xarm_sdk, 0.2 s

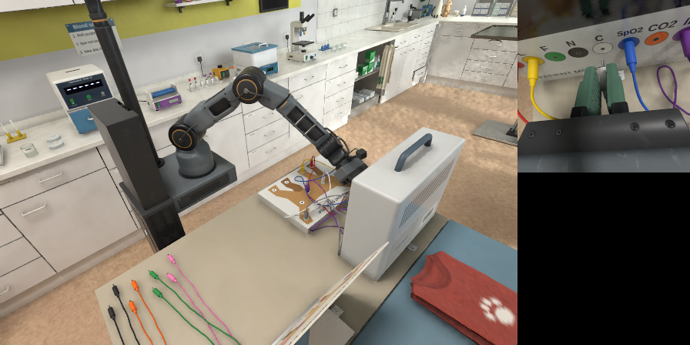R 376 -575 117, -1 -85 -53, -100 1 0, 11. Base. Camera -299 -886 699, 49 65 -58, 75 -65 -8
arm.set_servo_cartesian([375.6, -575.4, 117.2, -179.9, -58.2, -90.9])
arm.set_gripper_position(99)
base.move(0.0, 0.0, 0.0)

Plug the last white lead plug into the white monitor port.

arm.set_servo_cartesian([375.3, -580.0, 116.6, -179.7, -58.1, -91.1])
arm.set_gripper_position(4)
